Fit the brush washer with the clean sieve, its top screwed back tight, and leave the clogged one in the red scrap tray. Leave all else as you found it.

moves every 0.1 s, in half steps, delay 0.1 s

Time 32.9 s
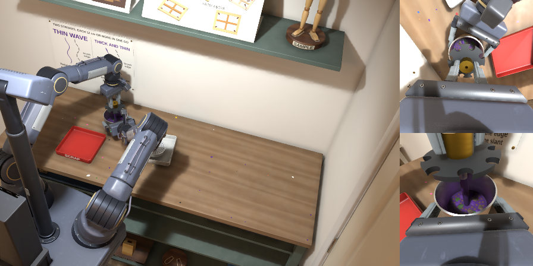C546 R430869630458541581589500546108e480785538 L431843628500600500448500415031e388762566

L501498496500392500500
L499498496500392498500
L499498496500392498500
L501498496500392500500
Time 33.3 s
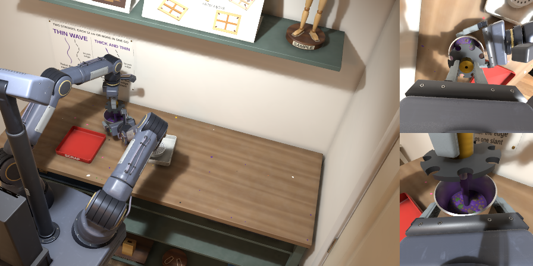C546 R430869630458541581589500546108e480785538 L431843628500600500514500401031e391762564

L501496496500392500500
L501496496500396500500
L500498498500434500500
L500498498500476500500
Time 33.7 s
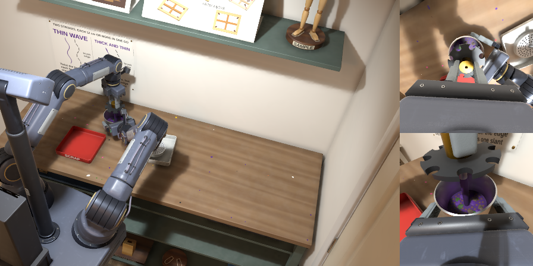C546 R430869630458541581589500546108e480785538 L431843627500600500579500439031e396762561

hold
hold
L500498498500500500511
hold
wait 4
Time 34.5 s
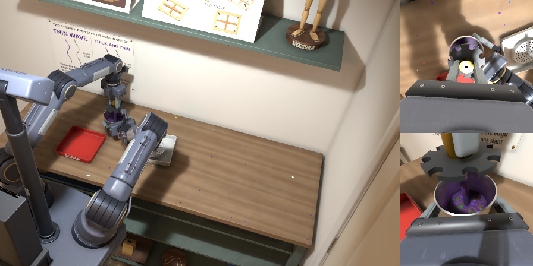C546 R430869630458541581589500546108e480785538 L431843627500600500580500440031e396762561

hold
hold
L499498496500524500500
L499498496500566500500
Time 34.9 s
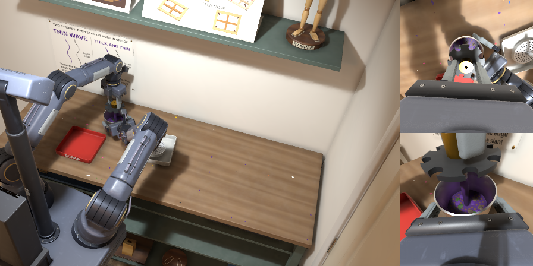C546 R430869630458541581589500546108e480785538 L431843627500600500576500435042e395762561

L498498498500596500500
L498498498500606500500
L498498498500610500500
L500498498500608500500
